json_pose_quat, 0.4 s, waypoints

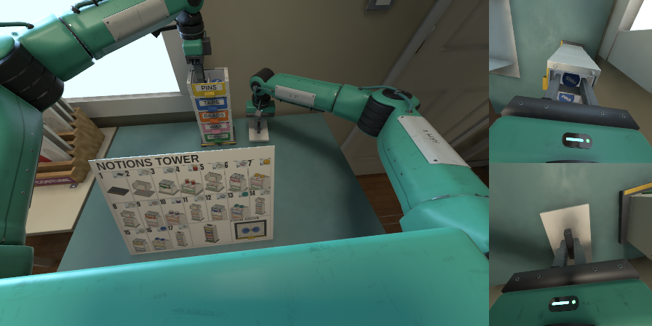R 709 -132 38, 1 0 -100, 9 100 0, 13. L 701 72 271, -2 0 -100, 100 0 -2, 40. Base. Head -6 54. Camera 130 -8 586, 58 -6 -81, -11 -99 0
{"right": {"position": [0.709, -0.132, 0.038], "rotation": [0.004, 0.047, 0.999, 0.002], "gripper": 0.013}, "left": {"position": [0.701, 0.072, 0.271], "rotation": [0.007, -0.705, -0.709, 0.006], "gripper": 0.040}, "base": [0.000, 0.000, 0.000], "head": [-0.105, 0.944]}

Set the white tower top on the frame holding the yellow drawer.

{"right": {"position": [0.708, -0.136, 0.138], "gripper": 0.007}, "left": {"position": [0.684, 0.114, 0.339]}, "head": [-0.104, 0.944]}
